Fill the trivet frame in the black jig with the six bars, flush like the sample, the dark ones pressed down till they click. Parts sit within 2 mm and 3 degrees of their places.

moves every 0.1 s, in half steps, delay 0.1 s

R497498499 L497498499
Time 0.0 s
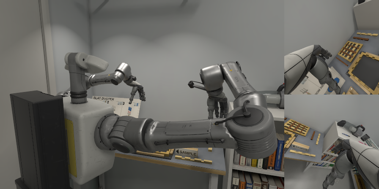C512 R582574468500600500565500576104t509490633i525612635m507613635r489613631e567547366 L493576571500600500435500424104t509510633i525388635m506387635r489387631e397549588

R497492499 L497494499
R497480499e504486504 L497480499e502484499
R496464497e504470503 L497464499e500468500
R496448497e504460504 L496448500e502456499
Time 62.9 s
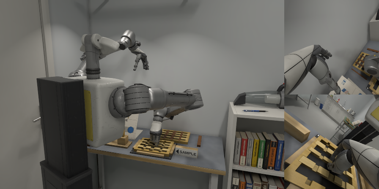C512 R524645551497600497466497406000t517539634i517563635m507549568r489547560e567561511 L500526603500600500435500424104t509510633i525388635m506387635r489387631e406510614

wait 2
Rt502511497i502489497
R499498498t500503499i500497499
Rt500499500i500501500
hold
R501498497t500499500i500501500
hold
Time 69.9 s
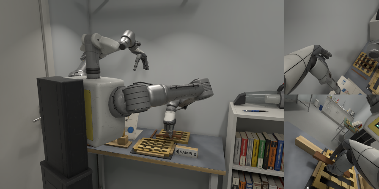C512 R544627548500600497458498409007t516534633i518566635m507548568r489547560e575545502 L500526603500600500435500424104t509510633i525388635m506387635r489387631e406509614

R440500483499572503500
R445500488499572503500
R451500491502572504500e526510449
R455500496502572504500
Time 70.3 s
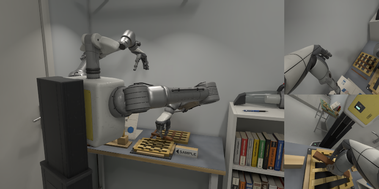C512 R534627546499600497424497436007t516534633i518566635m507548567r489547560e581549493 L500526603500600500435500424104t509510633i525388635m506387635r489387631e406509614

R457502499502572504500
R458504501502572504500
R463508503501572502500
R467516505501570502500
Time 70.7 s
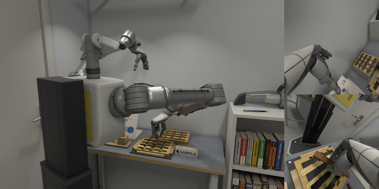C512 R524628546498600499401497486007t516534633i518566635m507548567r489547560e585549484 L500526603500600500435500424104t509510633i525388635m506387635r489387631e406509614

R471530505504562503500
R474540506504552503500
R484544504503536501500
R491542500501520502500
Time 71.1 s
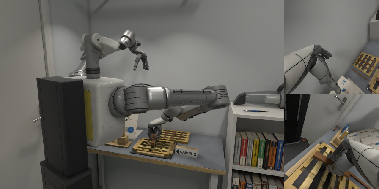C512 R519633547497600500403497523007t516534633i518566635m507548567r489547560e587551478 L500526603500600500435500424104t509510633i525388635m506387635r489387631e406509614

R495526498501508502500
R497510499
hold
hold
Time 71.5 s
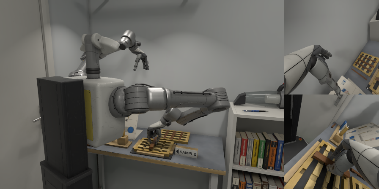C512 R518639548497600501405496532007t516534633i518566635m507548567r489547560e587554478 L500526603500600500435500424104t509510633i525388635m506387635r489387631e406509614

hold
R498498496502504499500
R498498496502510499500
R497498495500510500500
hold
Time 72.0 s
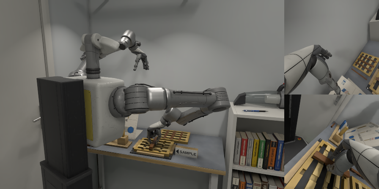C512 R518639548497600502406496535007t516534633i518566635m507548567r489547560e587553477 L500526603500600500435500424104t509510633i525388635m506387635r489387631e406509614

R501500497
R500504500t505522492
R499508498
R499510498t506522492
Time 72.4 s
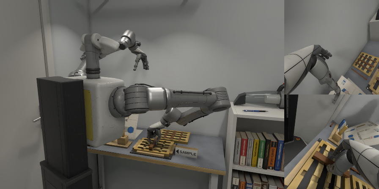C512 R518639547497600501407496537007t516534633i518566635m507548567r489547560e587553477 L500526603500600500435500424104t509510633i525388635m506387635r489387631e406509614

R500508500t506522492
R499504503t506522492
R499504503502500499500t506522492
R500506500t506522492
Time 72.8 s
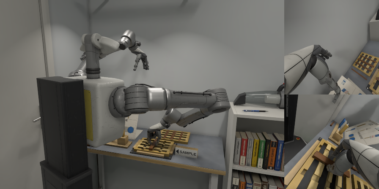C512 R518641548497600501407496537007t516534633i518566635m507548567r489547560e587555477 L500526603500600500435500424104t509510633i525388635m506387635r489387631e406509614

R499508498504500498500t506522492
R498510496505500497500t506522492
R498510496506500499500t506522492
R498508496506500499500t506522492
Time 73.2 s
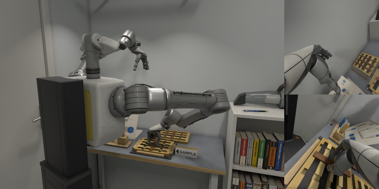C512 R518643548498600504407497537007t516534633i518566635m507548567r489547560e587555477 L500526603500600500435500424104t509510633i525388635m506387635r489387631e406509614

R498506496t506522492
Rt506523492
R499502498t506522492
Rt507523492
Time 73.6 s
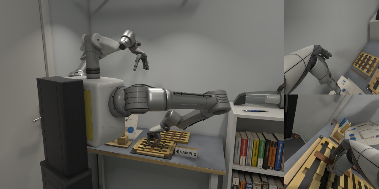C512 R518644548498600506407496537007t516534633i518566635m507548567r489547560e587556476 L500526603500600500435500424104t509510633i525388635m506387635r489387631e406509614

Rt507522492
Rt504514496i501487496
Rt501502499i500498499
R499500498t500499500i500501500
R499496498
R499490498t500499500
R499488498i500501500
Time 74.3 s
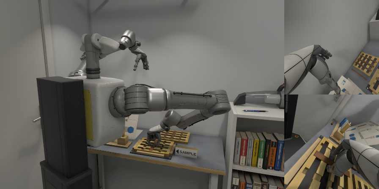C512 R518644548498600506407496537010t516532634i518568635m507548567r489547560e587556476 L500526603500600500435500424104t509510633i525388635m506387635r489387631e406510614

R499488498t500498500i500502500
R499488498
R499488498t500501501i499498500m499499513r500496511
R497488499t501503501i499497500
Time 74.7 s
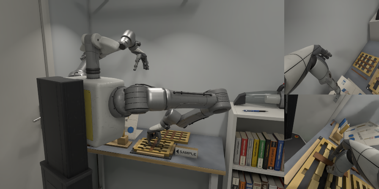C512 R518642548498600506407496537013t515531633i518570635m507548568r489547560e587555476 L500526603500600500435500424104t509510633i525388635m506387635r489387631e406509614

R497488499i499496500r500498509
Rt501505500i500496500m500500503
Rt501505500i500496500
Ri500495500
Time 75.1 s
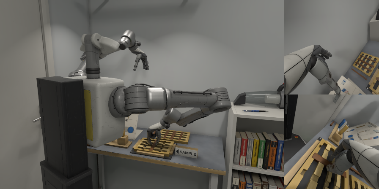C512 R518640548498600506407496537005t516535634i517566635m506547580r489544571e587553476 L500526603500600500435500424104t509510633i525388635m506387635r489387631e406509614

Rt500504500i500495500
Rt501504500i501495500
R499500498t501504500i501495500
R499506498t501504500i501495500
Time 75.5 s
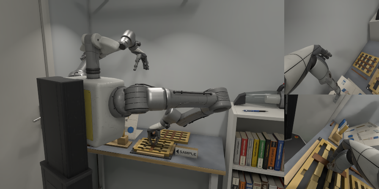C512 R518640548498600506407496537000t517540634i518560636m507547580r489544571e587553476 L500526603500600500435500424104t509510633i525388635m506387635r489387631e406509614

R499510498t500504500i500496500
R499510498t501504500i500497500
R499514498t501507497i501493497m500500499
R499518498t501508497m500500498r500500498
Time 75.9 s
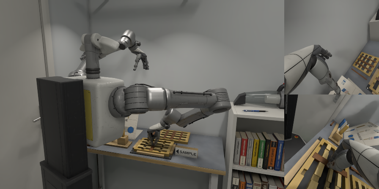C512 R518641548498600506407496537000t517542635i518557636m507547580r489544571e587554476 L500526603500600500435500424104t509510633i525388635m506387635r489387631e406509614

R501522497t501509496i502492496m500500497r500500497
R503526496t501511496i502491496m500500497r500500497
R503532496t502513496i502490497m500500497r500500497
R502500499500500500500t502514495i502489496m500500497r500501497
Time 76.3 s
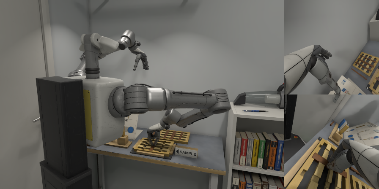C512 R518641548497600507407495537000t517539635i518556635m507547577r489544568e587555476 L499526603500600500435500424104t509510633i525388635m506387635r489387631e406510614

R503500496499500498500t502516495i502488496m500500497
Rt501514495r500501498
R498500496t501513496m500501498
Rt501511497i501492497
